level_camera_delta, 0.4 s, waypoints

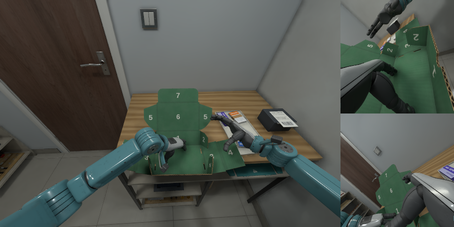R 180 400 336, -100 7 -2, -2 2 100, 96, tips 15 -37 106, 21 130 107, 4 130 108. L 21 535 306, 1 100 2, -77 3 -64, 96, tips 16 10 122, 22 -106 124, 4 -106 125. Base. Head -2 42. Camera 550, 0 67 74, 100 0 0

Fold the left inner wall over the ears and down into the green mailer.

R478526495498500500500t500514511i500483513m500485512 L497515498497499502500t504498500i500500500m498501501 B500500500
